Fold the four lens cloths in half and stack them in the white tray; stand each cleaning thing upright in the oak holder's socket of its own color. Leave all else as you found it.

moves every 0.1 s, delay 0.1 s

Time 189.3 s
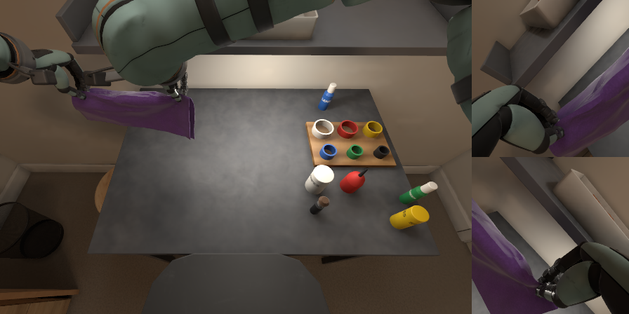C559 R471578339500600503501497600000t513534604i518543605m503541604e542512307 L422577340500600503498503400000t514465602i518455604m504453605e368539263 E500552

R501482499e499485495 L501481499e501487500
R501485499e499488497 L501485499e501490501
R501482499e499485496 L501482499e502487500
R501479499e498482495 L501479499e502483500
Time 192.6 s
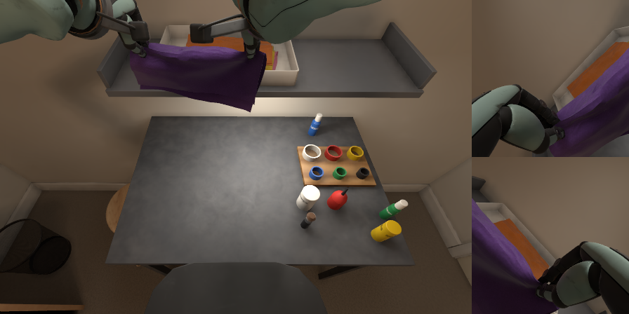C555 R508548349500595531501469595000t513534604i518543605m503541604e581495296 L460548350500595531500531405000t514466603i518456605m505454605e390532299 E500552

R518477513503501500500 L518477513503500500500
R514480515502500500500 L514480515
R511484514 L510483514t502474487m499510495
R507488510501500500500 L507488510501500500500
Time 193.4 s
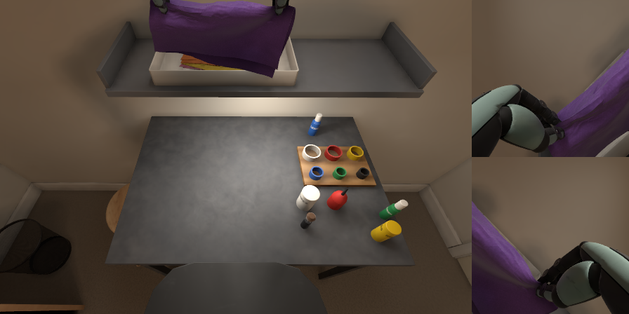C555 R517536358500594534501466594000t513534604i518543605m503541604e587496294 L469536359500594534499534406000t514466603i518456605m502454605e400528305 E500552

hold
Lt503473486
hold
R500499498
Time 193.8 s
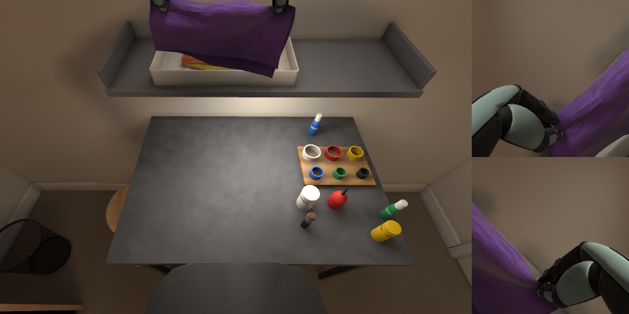C555 R517536358500594535501465594000t513534604i518543605m503541604e587496294 L469536359500594534499534406000t514466603i518456605m502454605e400528306 E500552

Li498520490m502511494
hold
hold
L500499498
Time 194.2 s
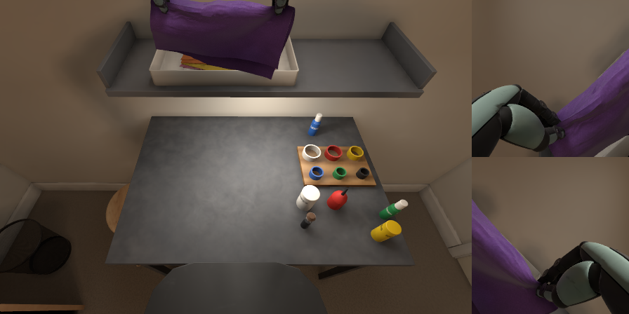C555 R517536358500594535501465594000t513534604i518543605m503541604e587496294 L469536359500594534499534406000t515466604i518456605m506454606e400528306 E500552

hold
hold
L500498499
hold
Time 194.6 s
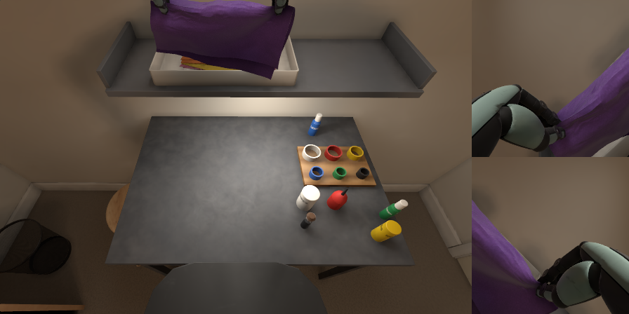C555 R517536358500594535501465594000t513534604i518543605m503541604e587496294 L469536359500594534499534406000t515466604i518457605m506454606e400528305 E500552

hold
hold
R500499499
R500499502 L500499502500501500500
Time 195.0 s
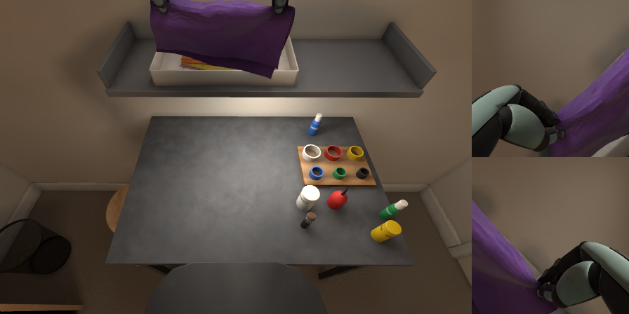C555 R517536358500594535501465594000t513534604i518543605m503541604e587496294 L469536359500594534499534406000t515466604i518457605m506454606e400528305 E500552

R500498507500501500500 L500499507
R500498512499501500500 L501499512499501500500
R500499516499501500500 L501500516
R500499518 L501501517500502500500
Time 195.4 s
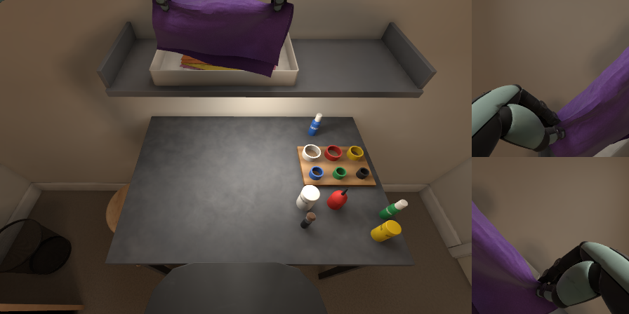C555 R517536363500594534502466594000t513534604i518543605m503541604e585497296 L469536363501594533498533406000t515466604i518456605m506454606e402530307 E500552

R500499518500501500500 L501501517500502500500
R500498518500502500500 L501502517500501500500
R500498517 L501503516500501500500
R501499517500500500500 L500505515
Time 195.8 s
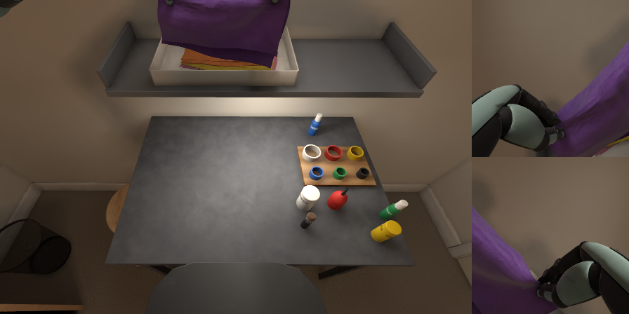C555 R517536372501595533504467594000t513534604i518543605m503541604e582500299 L469538372501595532496532405000t515466604i518456605m506454606e404533309 E500552

R501501517 L501507514
R501504515 L501510513
R500507513 L501512511
R500510511 L501514509
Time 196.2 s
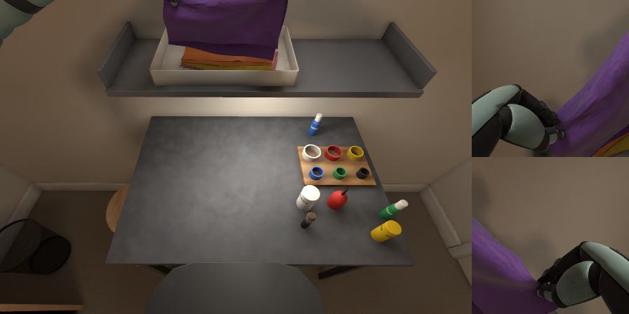C555 R517538379501595532504468595000t513534604i518543605m503541604e579503303 L470542378501595532496532405000t515466604i518456605m506454606e406537311 E500552

R500510510 L500515508
R501511510 L501515508
R501512510 L501514508
R500512510 L501514509
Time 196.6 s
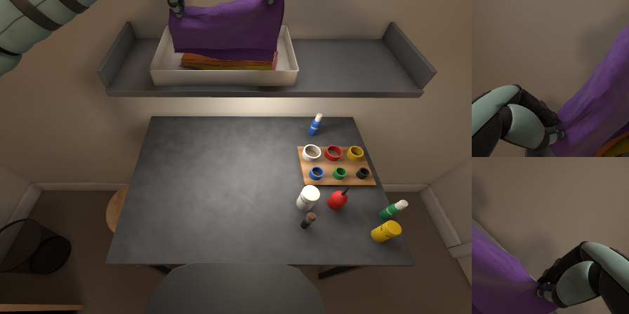C555 R517544384501595532504468595000t513534604i518543605m503541604e578507306 L470550383501595532496532406000t515466604i518456605m506454606e407541311 E500552

R500513510 L501514509
R500513511 L501512508
R501512511 L501509508
R501510510 L500507507
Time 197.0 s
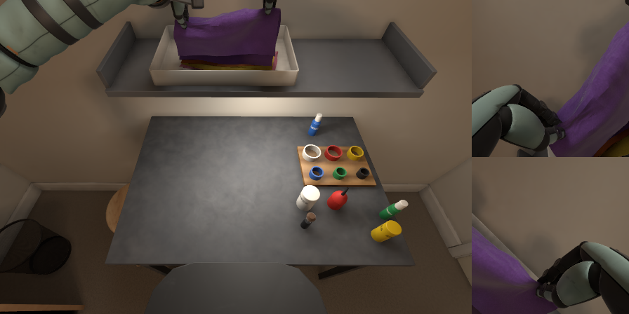C555 R517550390501595532504468595000t513534604i518543605m503541604e576512308 L470556387501595532496532406000t515466604i518456605m506454606e409545312 E500552

R501507509 L500505505
R500504506 L501502503
R500502504 L500500501
hold
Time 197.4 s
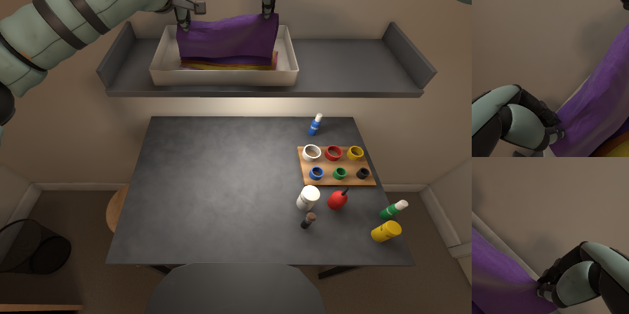C555 R517554394501595532504468595000t513534604i518543605m503541604e574514310 L470558390501595532496533406000t515466604i518456605m506454606e409546312 E500552

hold
hold
hold
hold
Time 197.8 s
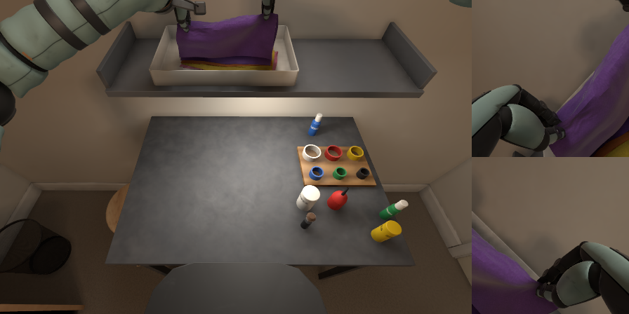C555 R517554394501595533504467594000t513534604i518543605m503541604e574515310 L470559390501595533496533406000t515466604i518456605m506454606e409546312 E500552

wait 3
R500500497 L501500498
R501502495e500498499 L501503497
R501506495 L501506497
R500508496 L500507498
R501509498 L500507502
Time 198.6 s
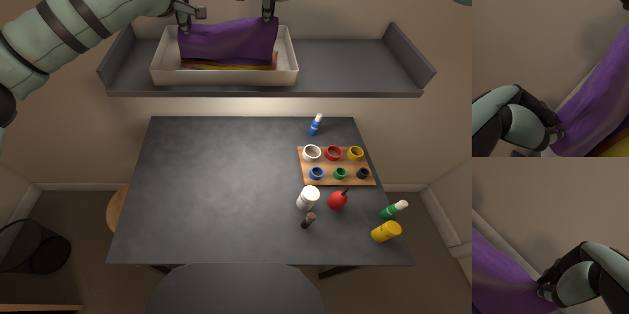C555 R517556393501594533504467594000t513534604i518543605m503541604e575514310 L470561389501594533496533406000t515466604i518456605m506454606e409548312 E500552

R501508500 L500506506
R500506504 L500503509
R500504507 L500501510
R501502508 L500501510
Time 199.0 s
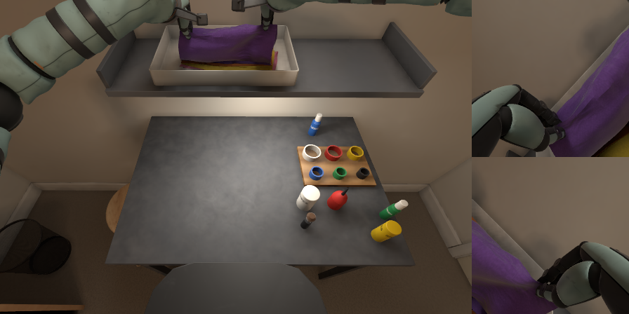C555 R517560395501595533504467594000t513534604i518543605m503541604e574517311 L470564394501595532496532406000t515466604i518456605m506454606e411549313 E500552

R501502508 L500501510
R500503507500501500500 L500501510500500500500
R500503507 L500502510
R501504508499500500500 L500502509499500500500
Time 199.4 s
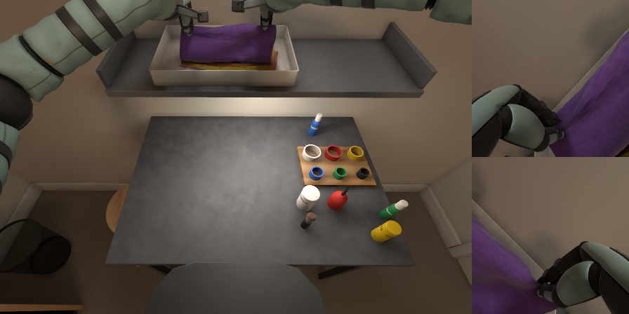C555 R517562398502595532505468595000t513534604i518543605m503541604e571519312 L470565398501595532496532405000t515466604i518456605m506454606e414549314 E500552

R500505508499500500500 L500502509498501500500
R500505508499501500500 L500502510
R500505508499501500500 L500502510499500500500
R501505508 L499503509
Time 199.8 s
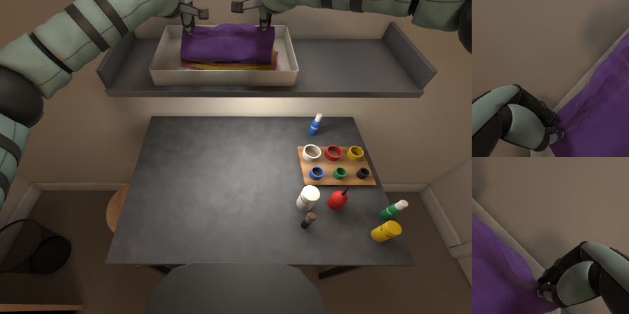C555 R517565403502595530505470595000t513534604i518543605m503541604e568522314 L470567403502595530495530405000t515466604i518456605m506454606e418549315 E500552

R501506507500500500500 L500504508
R500506507 L500504508
R500506507 L500504508
R500507506 L500504508
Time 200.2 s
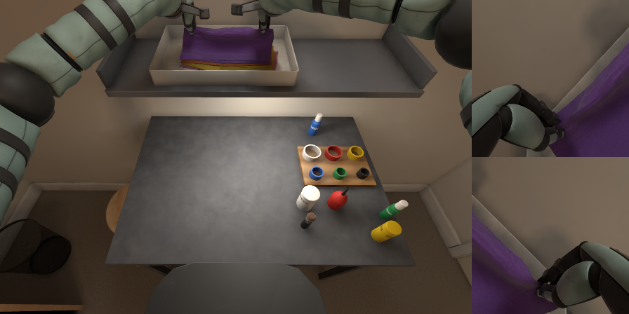C555 R517568407502596530505470595000t513534604i518543605m503541604e565526315 L470570408502596529495529404000t515466604i518456605m506454606e421550316 E500552

R501508505 L499504507
R500507504 L500504506
R500505503 L501503504
R501503501 L500501502
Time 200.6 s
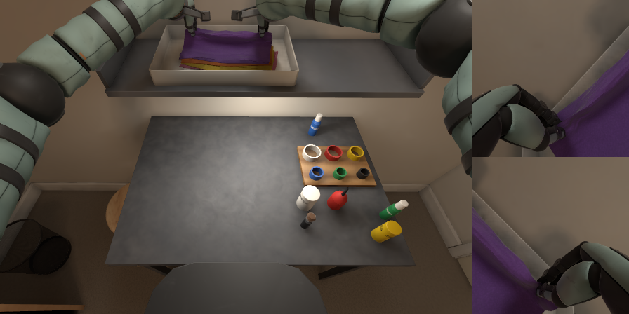C555 R517572410502596530505470595000t513534604i518543605m503541604e563529316 L470572411502596529495529404000t515466604i518456605m506454606e424550317 E500552

R501502500 L500500501
hold
L500499498
hold
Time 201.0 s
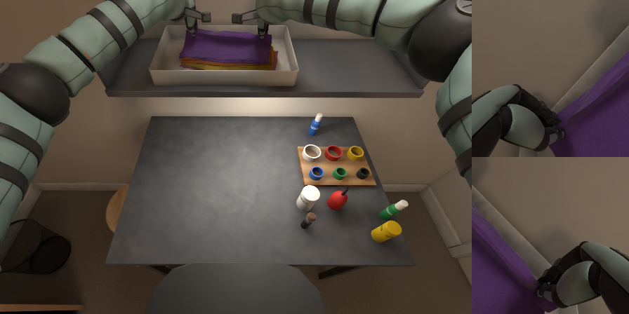C555 R518573411502595530505470595000t513534604i518543605m503541604e562530316 L470573412502596529495529405000t515466604i518456606m506455605e425550317 E500552

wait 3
R500498498
hold
hold
Rm501492495
Rt502520491i499488494m501498498 Lt501482491i498512493m498506496
Rt500502498i500503499m500509500 Lt499500498i499497498m498495499
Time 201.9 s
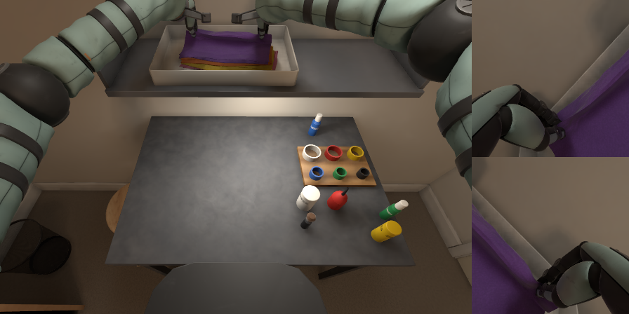C555 R518573410502595530505470595000t513534604i519543605m502541604e562530316 L470573412502596529495529405000t514466604i517456606m506455605e425550317 E500552

Rt499488501i499515501m501513501 Lt498513501i501487500m498488500
Rt499485500i496516500m501513500 Lt499515501i503487500m499486501
Rt499485501i498514500m501511501 Lt498515501i502487500m499487501
Rt500493500i499505499 Lt499506500i501493500m500493500
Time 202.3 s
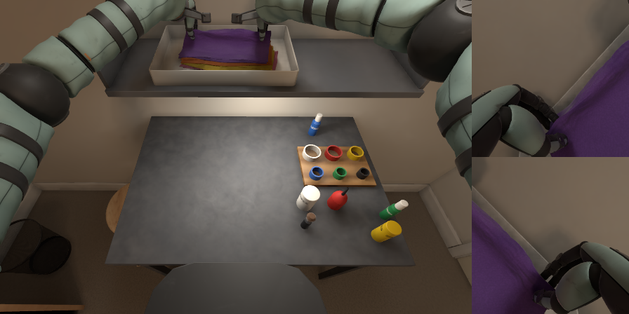C555 R518573411502595530505470595025t513521604i518559605m504557605e562530316 L470573412502596529495529405027t513480604i518441605m503440605e425550317 E500552

Rt500498500i500501500m500503500 Li500499500m500499500
Lm500502500
hold
hold
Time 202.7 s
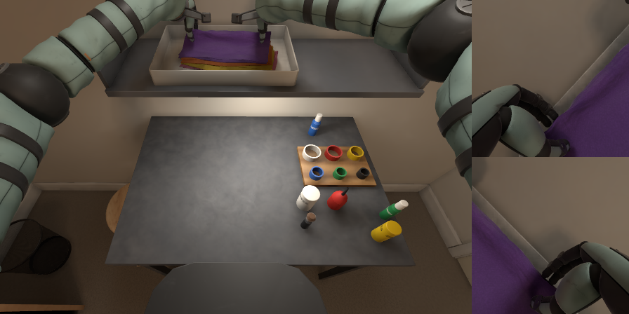C555 R518573411502595530505470595027t513520604i518559605m503559605e562530316 L470573412502596529495529405027t512480604i518441605m503441605e425550317 E500552

hold
hold
hold
R500495501 L500495503
R500491503 L499491506
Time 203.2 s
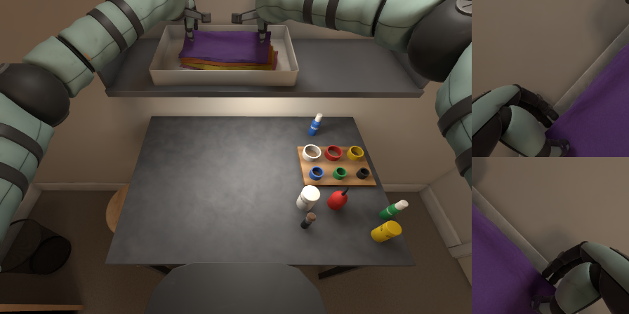C555 R517572411502595530505470595027t513520604i518559605m503559605e562530317 L470572414502596529495529405027t512480604i518441605m503441605e426550317 E500552

R501484503500499500500 L500484505
R501477500 L500477502
R501474496 L500474496
R500474492500500500500e499487497 L500474491500500500500e502495500
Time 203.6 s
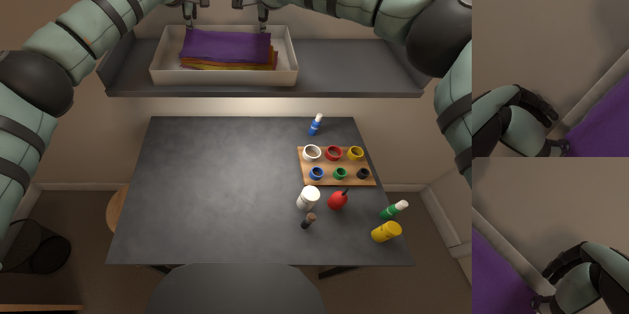C555 R517564412502596530505470595027t513520604i518559605m503559605e561527316 L470564414502596529495529405027t512480604i518441605m503441605e428545317 E500552

R500478486499500500500e505485496 L500478484499499500500e494492499
R500482481498499500500 L500483479
R501487478 L500487476499499500500
R501491476499499500500 L500491474498499500500
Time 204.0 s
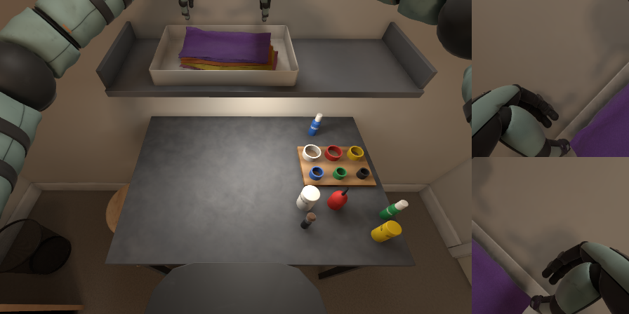C555 R517556404501596528504472596027t513520604i518559605m503559605e566520314 L470556405501596528496528404027t512480604i518441605m503441605e423543317 E500552

R502494475498498500500 L498494473498499500500
R502495475 L497496473498499500500
R502496474 L497497473
R502497474498499501500 L496498474498499500500
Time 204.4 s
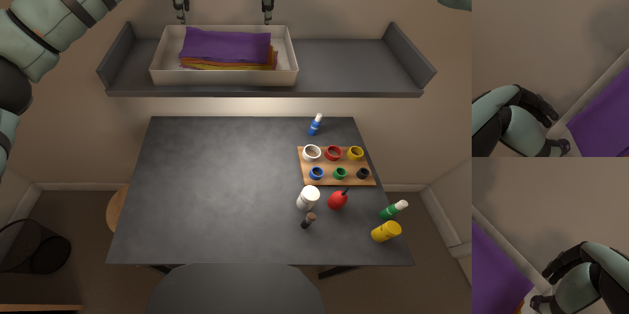C555 R518555394501596527502473596027t513520604i518559605m503559605e574515310 L468555395501596527497527404027t512480604i518441605m503441605e414544314 E500552

R503498477 L496498477
R503498482e508492494 L497498480
R502498486499500500500e504494496 L498498485
R501499490 L498498490499499500500
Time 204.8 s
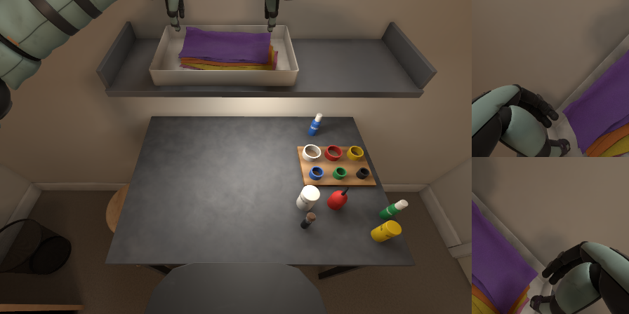C555 R519555386500597525501475597027t513520604i518559605m503559605e579512308 L467555387501597526498526403027t512480604i518441605m503441605e409544312 E500552

L499499495
R501498498
hold
hold
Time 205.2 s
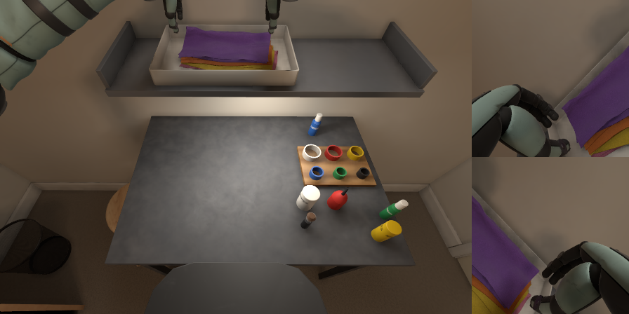C555 R519555385500597525501475597027t513520604i518559605m503559605e580511307 L466555386500597525499525403027t512480604i518441605m503441605e408544312 E500552

R502499492t500497500i500503500m500503500 L499498491t501501500i500499500m500499500
R504499483t500491500i500509500m500509500 L498498483
R506499474t500486500i500514500m500514500 L496499473
R509499467t500488500 L494500466
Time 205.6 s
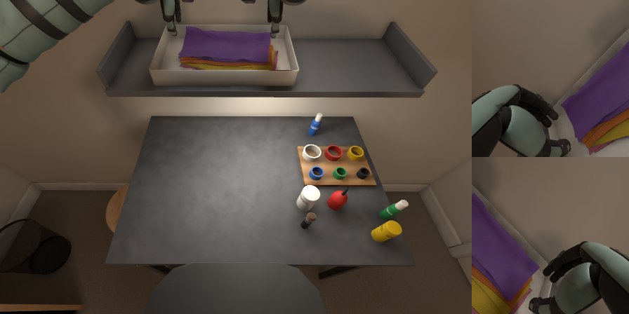C555 R521555377500597525501475597047t513510604i518569605m503569605e584510304 L465555378500597525499525403029t513481604i518440605m503440605e404543310 E500552

R511500464i500507500 L493501463
R513502464 L493501463
R514504465498501500500 L492503465
R515506466498503501500 L491505467
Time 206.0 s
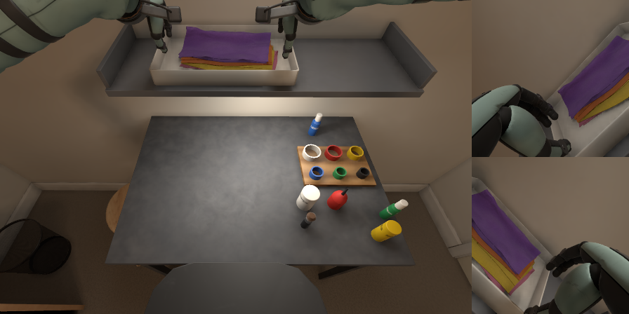C555 R526556362499597525502475597056t513505604i518573605m503573605e593507299 L461556363500597526499526403029t513481604i518440605m503440605e395542304 E500552

R516508467498505504500 L491507469
R517509468497507505500e516496485 L491510470
R517511471496508506500 L491512472
R517513473496509507500 L491512474
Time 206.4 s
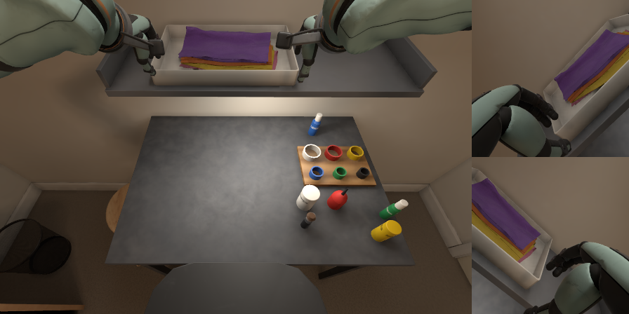C555 R533561350494597522513479597056t513505604i518574605m503573605e601506292 L458561352501597525499525403029t513481604i518440605m503440605e387542298 E500552

R518514477497510507500 L491513476
R518514482497510507500 L492514478
R519516487497509507500 L492516480499500500500
R520518492498509507500 L492517482
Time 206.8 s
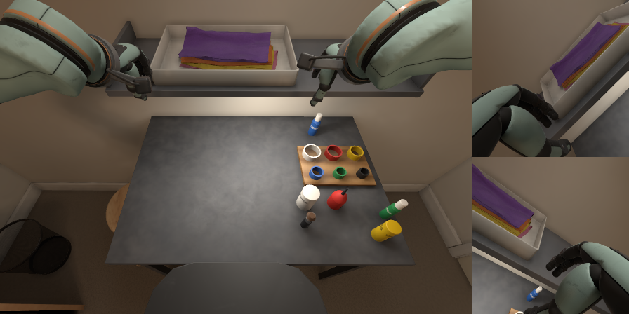C555 R541569342485597520531486594056t513505604i518574605m503573605e608509287 L453569341501597525499525403029t513481604i518440605m503440605e381543291 E500552

R520520496499509508500 L492518483498500500500
R519521497499509507500 L493519484
R516519497500507506500 L495516487498500500500
R513516498500506505500 L497513491498501500500e499534496
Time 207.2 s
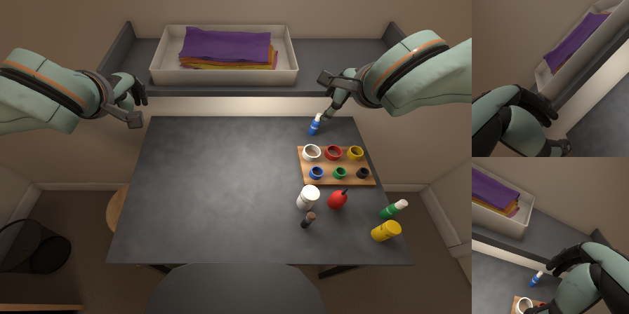C555 R548577341478595521542490590056t513505604i518574605m503573605e614515284 L451576336501597523499523403029t513481604i518440605m503440605e377546286 E500552

R511514498500505504500 L501511492498502501500e519588504
R510514498500505504500 L498511493e544622501
R510515499500505504500 L493513495498498500500e568623490
R511516498500505504500 L492515494497498500500e595608482
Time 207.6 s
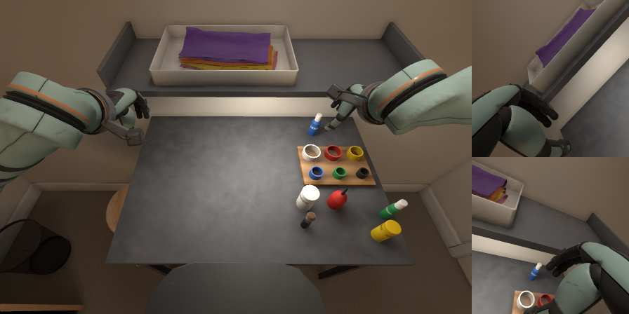C555 R553584341474594523550493586056t513505604i518574605m503573605e617519282 L450582333502598520497520402029t513481604i518440605m503440605e394591285 E500552

R513517497501506505500 L494516494497499501500e587573479
R516522497501507506500 L496519493497499502500e569544476
R517527498501507507500 L496523492496499502500e561532472
R515527498501507506500 L496523493496499501500e529519475
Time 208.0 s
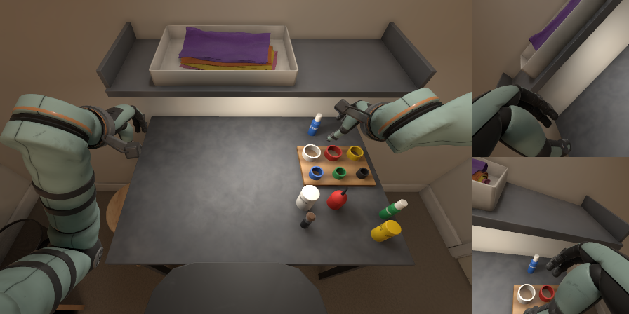C555 R560597340467590527560498580056t513505604i518574605m503573605e620525280 L446592330501599513499513401029t513481604i518440605m503440605e426616274 E500552

R512523498501507505500 L496519496497500501500e495508483
R507516499501505504500 L496514499498500501500e488503489
R504510499501503503500 L497509500498500500500e492501493
R503505499 L499504499
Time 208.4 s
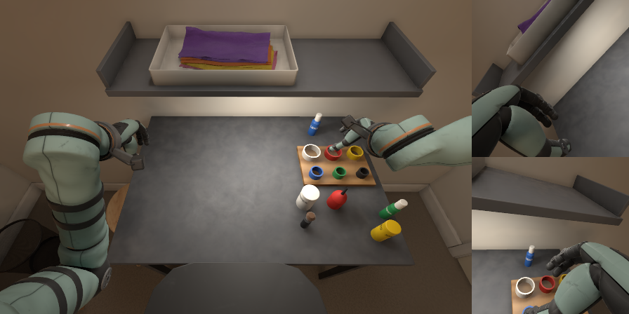C555 R563603340464588531565500576056t513505604i518574605m503573605e622530279 L446598329500599510499510401029t513481604i518440605m503440605e424618268 E500552

L500500498
hold
hold
hold
hold
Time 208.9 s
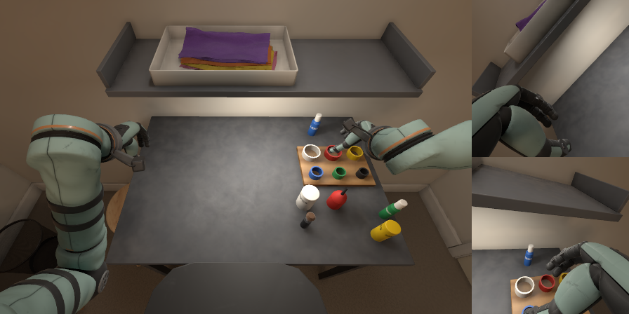C555 R564604340464588531565500576056t513505604i518574605m503573605e622530279 L446598329500600510498510401029t513481604i518440605m503440605e423618267 E500552

R498498500
R498498500 L498498499
R498498500
L499499499
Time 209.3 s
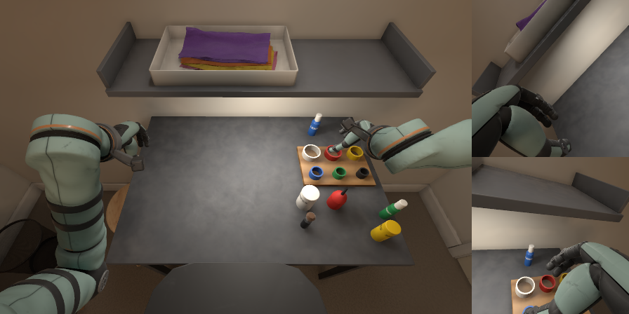C555 R563604341464588531565500576056t513505604i518574605m503573605e621530280 L445598329500599510499510401029t513481604i518440605m503440605e423618267 E500552

hold
hold
R500501499e502507499 L500501499e502502501
R500508499e507525496 L500508499e505510501
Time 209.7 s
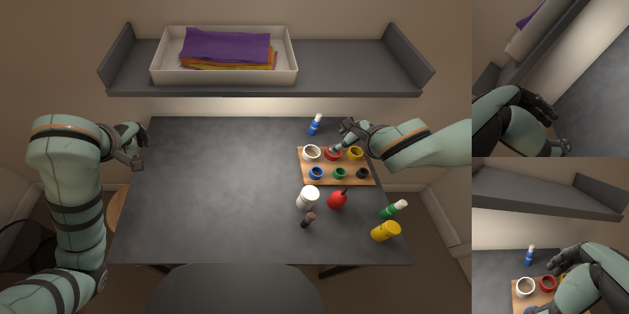C555 R563604341464588531565500576056t513505604i518574605m503573605e622531279 L445599329500600510498510401029t513481604i518440605m503440605e423617267 E500552

R500516499e510542494 L500516500e510520502
R500522499499500500500e509549494 L500522500499500500500e513526502
R500524500e508549495 L500526501e511527499
R499522500e507546495 L499528502498500500500e505525498
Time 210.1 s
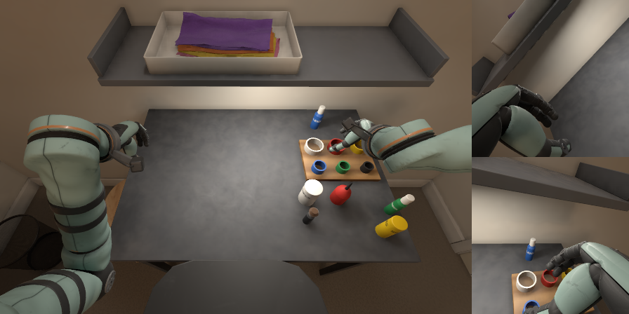C557 R563605337464589529565501576056t513505604i518574605m503573605e626542274 L445600326500600509498509400029t513481604i518440605m503440605e427619263 E500552

R499515499e506541495 L498525501e504523501
R499507498502500500500e505534494 L499515500499500500500e511520508
R499500498e503521495
Re501508498
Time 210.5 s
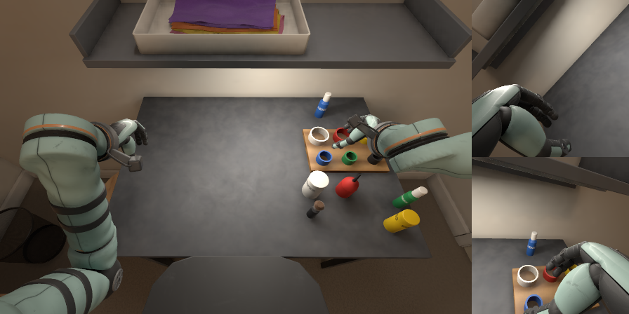C559 R563602333464588531565500576056t513505604i518574605m503573605e628549267 L445600323500600507498507400029t513481604i518440605m503440605e431620261 E500552

hold
hold
hold
R502502504
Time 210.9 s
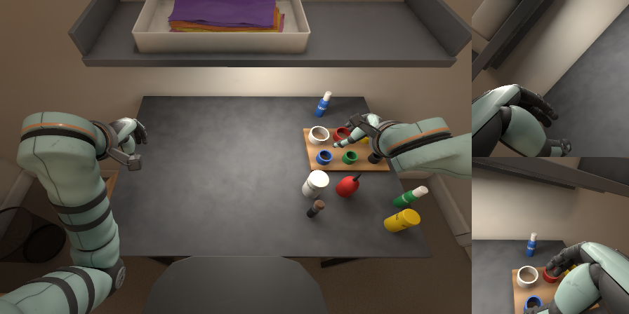C559 R563602334464588531565500576056t513505604i518574605m503573605e628549268 L445600323500600507498507400029t513481604i518440605m503440605e431619262 E500552

R506506509501500501500
R511511514502500502500
R515514519502501502500
R516515521502500502500
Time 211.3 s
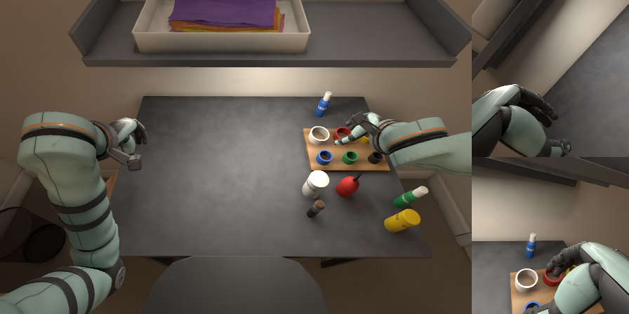C559 R568607340462586533565500576056t513505604i518574605m503573605e628551266 L445600323500600507498507400029t513481604i518440605m503440605e431619262 E500552

R515515522502500502500
R515515522502501502500
R515515522
R514514523501500501500
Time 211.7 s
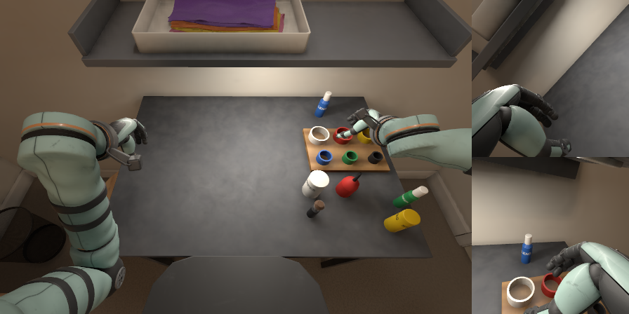C559 R575614350459585534565501576056t513505604i518574605m503573605e627555267 L445600323500600507498507400029t513481604i518440605m503440605e431619261 E500552

R514514523502500501500
R514514523
R513513524
R514512524e492507513
